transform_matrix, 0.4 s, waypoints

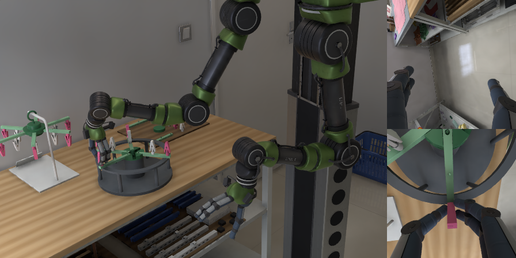R 618 -345 134, -5 9 -99, -36 93 10, 7, tips 0 -13 145, 12 12 146, -12 11 146. L 431 221 124, 71 0 -71, -71 0 -71, 126, tips 0 75 145, 12 -74 147, -12 -74 147. Base. Camera 967 1251 955, -38 -83 -41, -90 44 -5
right matrix: -0.933 -0.356 -0.050 0.618 -0.359 0.929 0.091 -0.345 0.014 0.103 -0.995 0.134; gripper: 0.007; thumb: 0.000 -0.013 0.145; index: 0.012 0.012 0.146; middle: -0.012 0.011 0.146
left matrix: 0.004 -0.707 0.707 0.431 -1.000 -0.001 0.005 0.221 -0.003 -0.707 -0.707 0.124; gripper: 0.126; thumb: 0.000 0.075 0.145; index: 0.012 -0.074 0.147; middle: -0.012 -0.074 0.147
base: 0.000 0.000 0.000

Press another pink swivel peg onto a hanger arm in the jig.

right matrix: -0.933 -0.356 -0.049 0.618 -0.359 0.929 0.091 -0.345 0.014 0.102 -0.995 0.155; gripper: 0.019; thumb: 0.000 -0.019 0.145; index: 0.012 0.019 0.146; middle: -0.012 0.018 0.147
left matrix: 0.004 -0.707 0.708 0.431 -1.000 -0.001 0.005 0.221 -0.003 -0.708 -0.707 0.124
